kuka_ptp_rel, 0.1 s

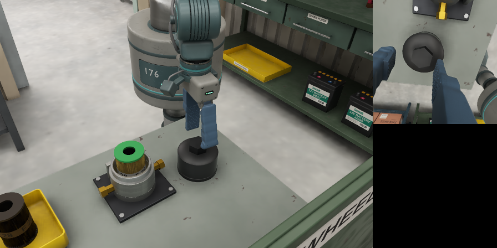R joints -29 33 114 0 33 -108, 462 236 110, 0 0 -100, -68 -73 0, 66. Torso joints 258. Base. Camera 998 423 567, -73 -28 -62, -36 93 1

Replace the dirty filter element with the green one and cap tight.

PTP_REL {A1 -0.02, A2 0.66, A3 -0.24, A4 -0.02, A5 -0.38, A6 0.03}
